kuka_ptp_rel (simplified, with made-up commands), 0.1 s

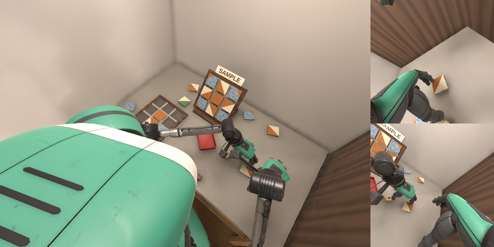R joints 27 13 -34 130 10 -110 30, 402 -49 264, 0 -1 -100, 98 19 0, 96, tips 15 -12 123, 21 106 124, 4 106 125, -13 107 122, -28 104 102. L joints 21 22 -30 95 44 -67 -27, 471 67 65, 1 0 -100, -57 82 0, 74, tips 15 -2 125, 24 -91 126, 7 -91 126, -10 -40 66, -22 -39 59. Torso joints 371. Base. Camera 91 -81 890, 26 47 -85, 87 -50 -1

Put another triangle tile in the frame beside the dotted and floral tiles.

R: PTP_REL {A1 0.02, A2 -0.02, A3 -0.05, A4 0.01, A5 -0.04, A6 -0.03, A7 0.02}
L: PTP_REL {A1 2.16, A2 -1.86, A3 -1.26, A4 -3.43, A5 1.00, A6 0.18, A7 -2.72}
L: GRIP(74.4)
